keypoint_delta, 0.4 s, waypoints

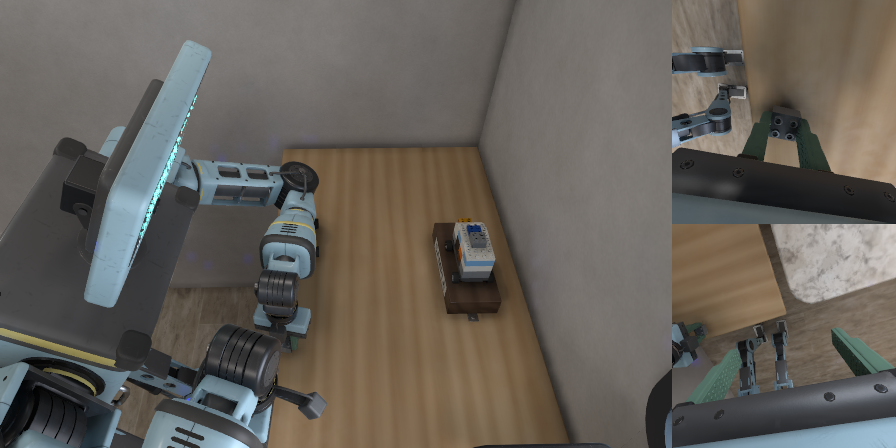R -107 771 295, 0 100 0, -6 0 -100, 110. L -110 1041 588, 0 100 1, 98 0 -22, 30. Base. Camera 1066, 0 74 67, 100 0 0

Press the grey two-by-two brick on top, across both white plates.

R500499500 L503436546471499507531499494 B500500500
